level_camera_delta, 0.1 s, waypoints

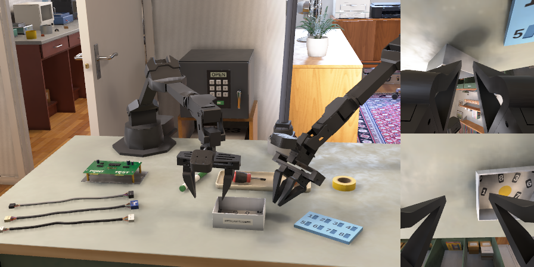R 2 544 1121, -4 100 -3, 98 3 -20, 66. L 169 553 1101, -57 75 -32, 50 1 -86, 17. Camera 603, -1 32 95, 100 3 0

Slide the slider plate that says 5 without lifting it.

R492526510503498499500 L486516498499500502501
